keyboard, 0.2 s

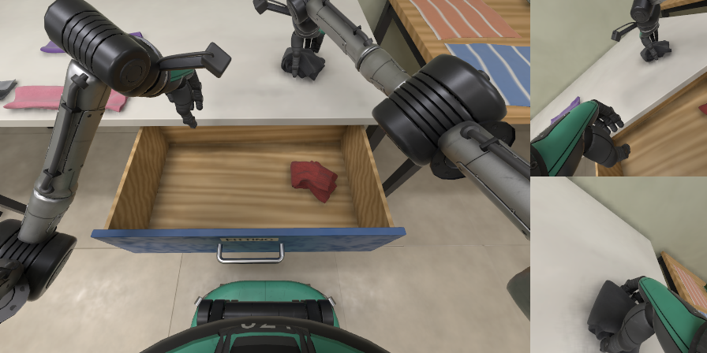R 98 393 606, 1 100 1, 29 -1 96, 79, tips 15 -3 124, 21 88 125, 4 94 125, -12 88 122, -27 94 107. L -139 312 319, 0 100 4, 0 4 -100, 30, tips 15 -24 125, 21 -70 126, 4 -70 125, -12 -70 122, -28 -72 109. Base. Head 0 49. Camera 1206, 0 87 49, 100 0 0

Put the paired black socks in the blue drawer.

R> r1 x21 thumb 0 9 0 index 0 -8 0 middle 0 -6 0 ring 0 -8 0 little 0 -11 1
